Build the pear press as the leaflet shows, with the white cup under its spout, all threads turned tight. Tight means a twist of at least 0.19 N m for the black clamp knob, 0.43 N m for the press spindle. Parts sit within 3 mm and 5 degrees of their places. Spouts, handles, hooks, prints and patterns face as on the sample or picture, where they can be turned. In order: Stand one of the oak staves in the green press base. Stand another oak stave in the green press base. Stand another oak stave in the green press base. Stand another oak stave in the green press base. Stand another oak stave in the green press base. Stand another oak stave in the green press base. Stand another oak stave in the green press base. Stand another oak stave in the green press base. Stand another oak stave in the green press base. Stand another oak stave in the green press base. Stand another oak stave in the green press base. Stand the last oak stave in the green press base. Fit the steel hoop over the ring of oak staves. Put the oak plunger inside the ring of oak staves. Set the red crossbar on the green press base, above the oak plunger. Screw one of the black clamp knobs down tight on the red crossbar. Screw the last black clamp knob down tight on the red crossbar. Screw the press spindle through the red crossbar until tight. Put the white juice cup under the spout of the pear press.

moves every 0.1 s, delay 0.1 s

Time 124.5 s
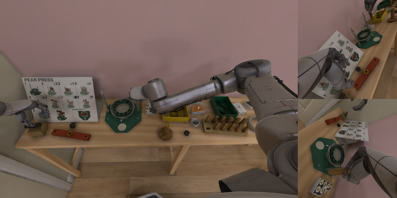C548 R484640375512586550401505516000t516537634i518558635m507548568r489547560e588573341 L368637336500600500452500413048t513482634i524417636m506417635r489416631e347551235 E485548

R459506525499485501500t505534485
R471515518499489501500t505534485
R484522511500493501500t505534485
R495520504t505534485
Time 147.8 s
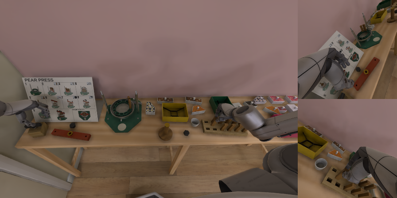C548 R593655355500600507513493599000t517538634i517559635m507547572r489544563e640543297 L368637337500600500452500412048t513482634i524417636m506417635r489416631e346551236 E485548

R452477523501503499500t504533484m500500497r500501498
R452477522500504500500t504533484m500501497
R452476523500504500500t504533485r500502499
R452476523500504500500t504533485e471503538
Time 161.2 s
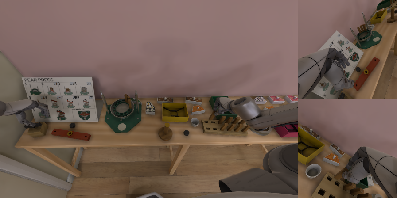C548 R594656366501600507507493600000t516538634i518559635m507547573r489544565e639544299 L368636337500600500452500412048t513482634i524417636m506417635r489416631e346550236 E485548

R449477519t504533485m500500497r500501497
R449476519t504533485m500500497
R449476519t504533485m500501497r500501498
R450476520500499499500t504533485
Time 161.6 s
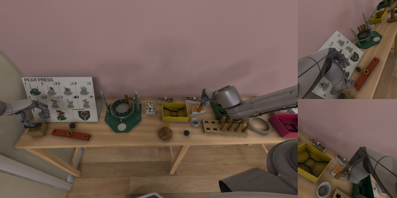C548 R574647374501600507506493600000t516538634i518559635m507547569r489545561e632544310 L368636337500600500452500413048t513482634i524417636m506417635r489416631e346550235 E485548

R450477520t504533485m500501499r499502499e473498534
R449477520500499500500t504533485e470496534
R449477519t503533485
R448478518t503533485
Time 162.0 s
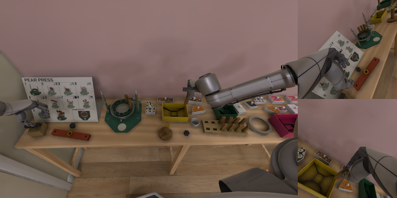C548 R556639381501600506505494600000t516538634i518559635m507549568r489547560e624544320 L368637337500600500452500413048t513482634i524417636m506417635r489416631e346550235 E485548

R447480516501499500500t503533485
R447482515t503533484e458499531
R445486513500499500500t503533484e456499530
R444488511500499500500t503533485e451498529
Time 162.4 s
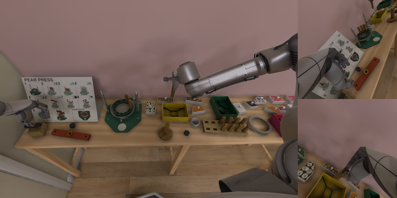C548 R532630389501600507503493600000t517538634i517559635m507549568r488547560e605543335 L368637336500600500452500413048t513482634i524417636m506417635r489416631e346550235 E485548

R443492508t503533485
R442493507501499500500t503533485
R442497504t503533485
R443497504501499500500t503533485e448507517
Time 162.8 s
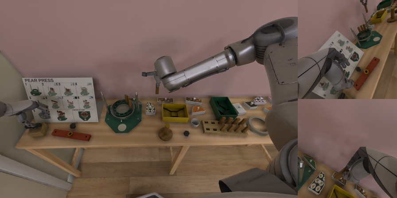C549 R508628393501600506502494600000t517538634i517559635m507549568r488547560e586546344 L368638336500600500452500413048t513482634i524417636m506417635r489416631e347551235 E485548

R443498503t503533485e445506514
R442499503500499500500t503533485e443507511
R442498503t503533485e444508508
R443498503t503533485e444508505
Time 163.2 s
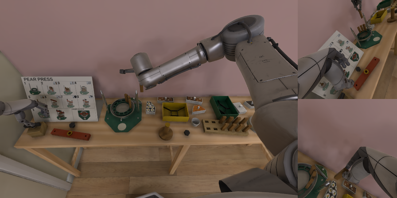C549 R484626395502600506501494600000t517538634i517559635m507549568r488547560e563546349 L368636336500600500452500412048t513482634i524417636m506417635r489416631e347549235 E485548

R446502503501499501500t503533485e446511501
R450508502t503533485e448513498
R462520502t503533485
R477534501t503533485i507467481
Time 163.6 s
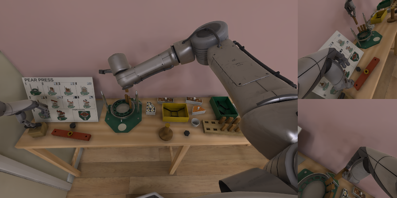C548 R464629396501600506501494600000t517538634i517559635m507549568r488547560e547550349 L368637336500600500452500413048t513482634i524417636m506417635r489416631e347550235 E485548

R491542501t503533485
R500543500t503533485e487531495
R504533499t503533485
R503520499t503533485
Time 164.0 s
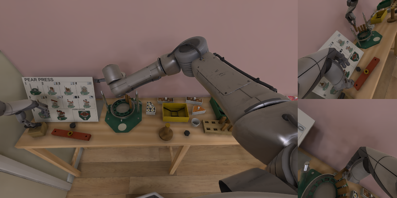C549 R457645396501600506501494600000t517538634i518559635m507549568r488547560e538563347 L369637336500600500452500413048t513482634i524417636m506417635r489416631e347550235 E485548

R502509499500499500500t503533485
R502504499t503533485
Rt503533485
Rt503533485
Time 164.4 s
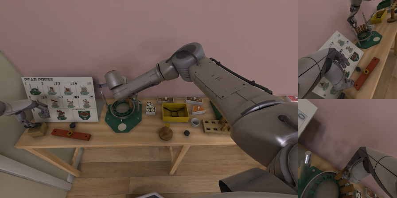C549 R457649396501600506500494600000t517538634i518559635m507549568r488547560e538565346 L369636336500600500452500413048t513482634i524417636m506417635r489416631e347550235 E485548

Rt503533485
Rt503533485
Rt502533485
Rt502533485
Rt502533485
R502499499t502533485
Rt502533485
Rt502533485
Rt502533485
Rt502533485
Rt502533485
Rt502533485
Rt502533485
Rt502533485
Rt502533485
Rt502533485
Rt502533485
R502500499500501501500t502533485
R503501499500501502500t502533485
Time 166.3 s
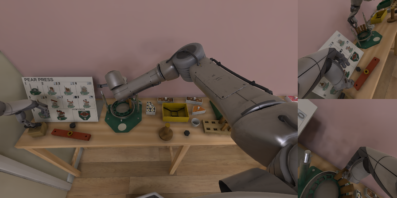C549 R458650396501600506500494600000t516538634i518559635m507549568r488547560e538565346 L369636336500600500452500413048t513482634i524417636m506417635r489416631e347550235 E485548

R504503499501501502500t502533485i507466481
R503504499t502533485
R502505499t502533485
R501505499t502533485
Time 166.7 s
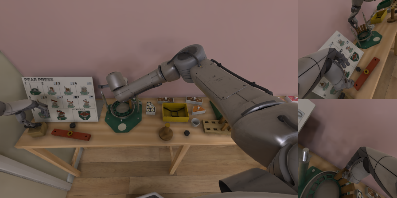C549 R458651396499600507501493600000t516538634i518559635m507549568r488547560e539567346 L369636336500600500452500413048t513482634i524417636m506417635r489416631e347550235 E485548

R501505499t502533485
R501504499t502533485
R502504499t502533485
R502505499t502533485
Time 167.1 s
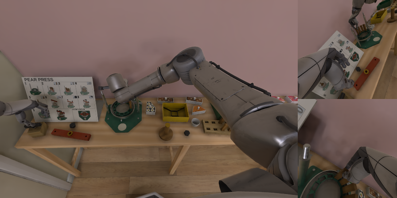C549 R458654396499600507501493600000t516538634i518559635m507549568r488547560e538568346 L369637336500600500452500413048t513482634i524417636m506417635r489416631e347550235 E485548

Rt502533485
R501501499t502533485
Rt502533485
Rt502533485
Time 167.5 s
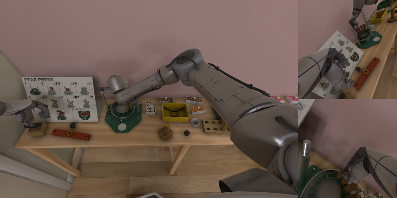C548 R458655397499600507501493600000t516538634i518559635m507549568r488547560e538569346 L369636336500600500452500413048t513482634i524417636m506417635r489416631e347550235 E485548

Rt502533485
Rt500517494i503482492
R502499500t500499500i500499500
R502498499i500501500
hold
R501499499t500501500i500501500
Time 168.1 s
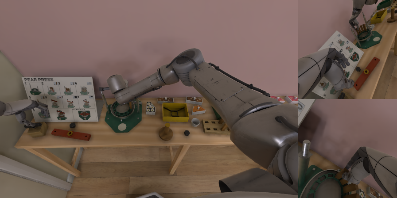C549 R458655396499600507501493600003t516535634i517561636m507549568r488547560e538569346 L369637336500600500452500413048t513482634i524417636m506417635r489416631e347550235 E485548

Rt500500499
R501495499t499496499i499505499m500500501
R501489499t499492500i499510499m500501504r500498505
R502476499t498490500i499513499m500498507r501497507e501484503
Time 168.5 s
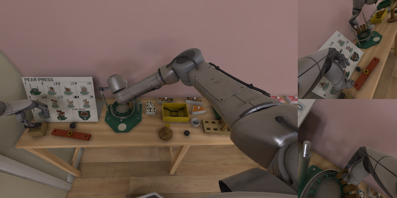C549 R458654396499600507501493600007t516533634i517564635m507549569r488547560e538569346 L369636336500600500452500413048t513482634i524417636m506417635r489416631e347550235 E485548

R502462499t499494500i499509500m500499504r501497507e502474505
R505451499t500498500m500497505r500499506e507469506
R512447498499501500500i500501501m500498504e516465505
R525451496r500500503e527467505
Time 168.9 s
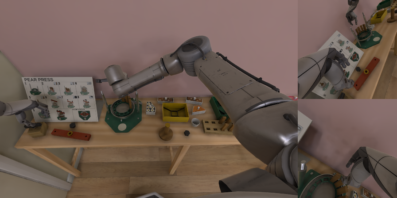C549 R460636396499600507501493600018t515526634i516575635m507546576r489544570e544556348 L369637336500600500452500413048t513482634i524417636m506417635r489416631e347550235 E485548

R539462493m499500502e538472504
R551477491i500499500e547480502 Le499504503
R558488491500501500500m500501502e552486499
R561497491e551493495
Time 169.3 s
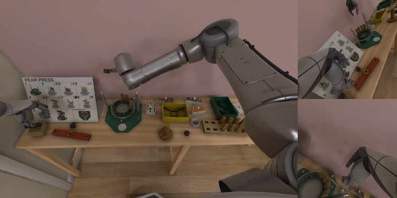C549 R478626394499600507502493600018t515526634i516575636m507545578r489544571e562547349 L369638336500600500452500413048t513482634i524417636m506417635r489416631e347551235 E485548

R561501490e553496492
R561501490499501499500m500501501e553496489
R561498490e551492486
R561501490e551493483
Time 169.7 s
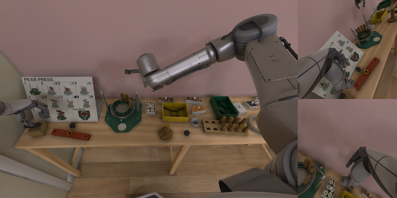C549 R502625390499600507503493600019t515526634i516575636m507547580r489544571e585543344 L368636336500600500452500413048t513482634i524417636m506417635r489416631e347550235 E485548

R560501490499501500500e549495480
R561502489e550496476
R560505487500501500500e547497474
R559507485e543499472
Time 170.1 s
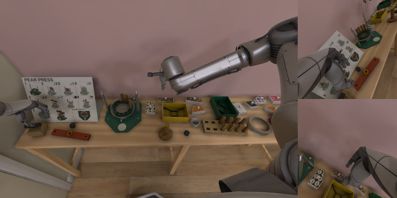C549 R526625386499600507504493600019t515526634i516575636m507547580r489544571e605541335 L368636336500600500452500413048t513482634i524417636m506417635r489416631e346550235 E485548

R557510483500501499500e542497471
R556513481
R555515479500501500500
R553517478500501500500
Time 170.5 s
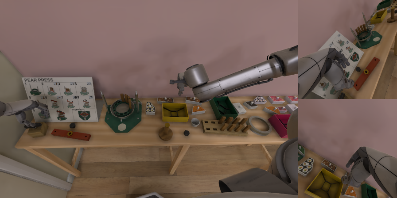C548 R548631379500600508505493600019t515526634i516575636m507547580r489544571e622541321 L368637336500600500452500413048t513482634i524417636m506417635r489416631e346551235 E485548

R552519477
R551521476499501500500
R551522475e523498468
R550521475500501500500e521494469
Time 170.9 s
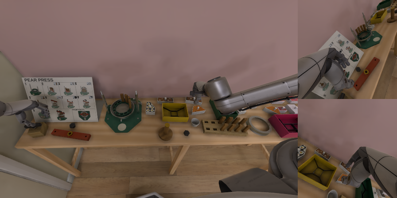C548 R567638371500600507506493600019t515526634i516575636m507547580r489544571e632542311 L368637336500600500452500413048t513482634i524417636m506417635r489416631e346551235 E485548

R550521475
R551521476500501500500
R551521476
R551521476500501500500
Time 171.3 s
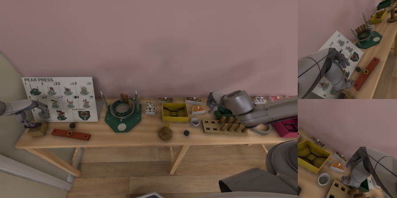C548 R590648360500600507507493599019t515526634i516575636m507547580r489544571e641539295 L368636337500600500452500413048t513482634i524417636m506417635r489416631e346551235 E485548

R550521475
R548520476
R543518479
R532516485
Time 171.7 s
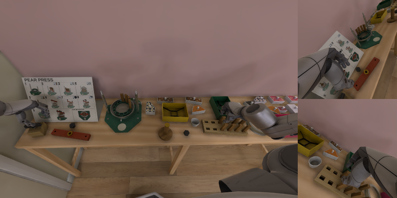C548 R607656352501600508508492599019t515526634i516575636m507547580r489544571e644538288 L368636337500600500452500413048t513482634i524417636m506417635r489416631e346551235 E485548

R518514491
R507511496500501500500
R502506498
R500502499
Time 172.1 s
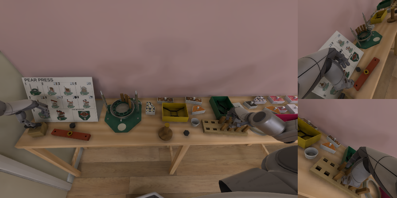C548 R614661348500600507509493599019t515526634i516575636m507547580r489544571e645540286 L368637337500600500452500413048t513482634i524417636m506417635r489416631e346551235 E485548

hold
R500499499
hold
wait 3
R498499499
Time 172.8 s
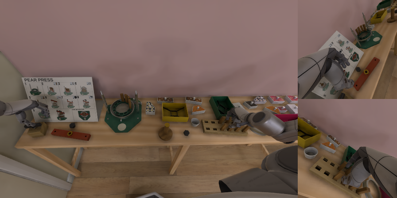C548 R614661348500600507509493599019t515526634i516575636m507547580r489544571e645540286 L368637337500600500452500413048t513482634i524417636m506417635r489416631e346551235 E485548

hold
hold
hold
R500503499500499500500t500502501i500496500
R499507499t501504501i500494500
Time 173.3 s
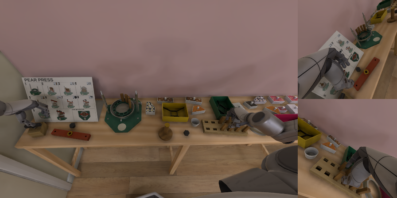C548 R614661349500600507509493599018t515526634i516575636m507547580r489544571e645540287 L368637337500600500452500413048t513482634i524417636m506417635r489416631e346551235 E485548

R499511499500499500500t501505500i500494500e497508510
R500513500500499500500t501506500i500494500
R500512500t501505500i501494500
R500509499t501505500i501494500
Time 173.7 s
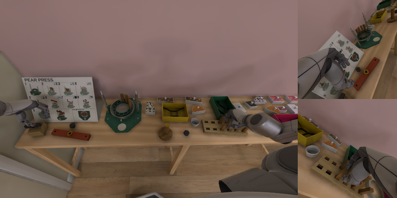C548 R613667349500600507507493600009t516532635i517567636m507547580r489544571e644544290 L368637337500600500452500413048t513482634i524417636m506417635r489416631e346551236 E485548

Rt501505500i501494500
R500500498t501505500i500494500
Rt500503500i500493500
Rt501512496i502487495m500500499r500500499
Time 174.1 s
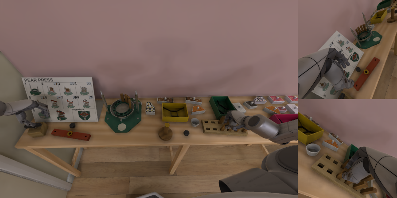C548 R613668349500600507507493600002t516537635i517562637m507547580r489544571e644545290 L368637337500600500452500413048t513482634i524417636m506417635r489416631e346551235 E485548

Rt503525490i505475488m500500497r500500497
R500499500t504536483i507467481m500500496
R500493499t504535484i507468482r500500497
R500486499t504535483i507466481m500500497r500500497
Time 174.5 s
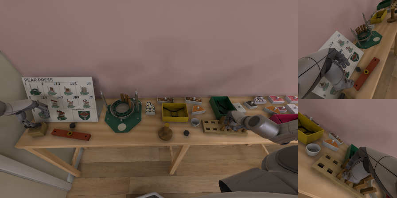C548 R613668349500600507507493600000t517538634i517559636m507547577r489544568e644544290 L368637337500600500452500413048t513482634i524417636m506417635r489416631e346551235 E485548

R498481500t504535484m500500497r500500497
R494479503500499500500t504534484m500500497r500500497
R482479509t504534484m500500497r500501497
R470480517500498500500t504535483m500500497r500501497
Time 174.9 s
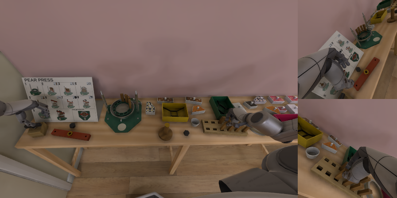C548 R612661350500600507506493600000t517538634i518559636m507547573r489544565e644539288 L368637337500600500452500413048t513482634i524417636m506417635r489416631e346551236 E485548

R459481523500497500500t504535484m500500497r500501497
R454480526500496500500t504534484m500500497r500501498
R452480527501496500500t504534484m500501497
R453480527501496500500t504534484r500502499e486504528
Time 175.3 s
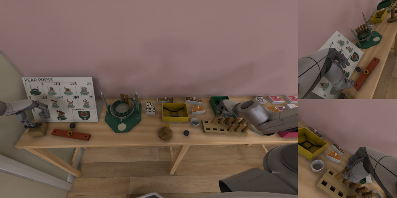C548 R597654358500600507503493600000t517538634i518559636m507547570r489545561e642540292 L368637337500600500452500412048t513482634i524417636m506417635r489416631e346551236 E485548

R452480526501495500500t504534484m500501499
R452479527500495499500t504534484
R453480526500495499500t504534484
R453479527501494500500t504534484
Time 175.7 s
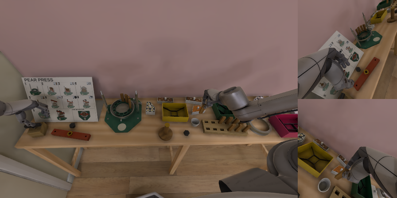C548 R576645371500600507495493600000t517538634i518559636m507548568r489547560e635541306 L368636337500600500452500413048t513482634i524417636m506417635r489416631e346551235 E485548

R453479527501494500500t504534484e475498533
R453480527501494500500t504534484
R452480527500494500500t504535484
R452481526500494500500t504535484
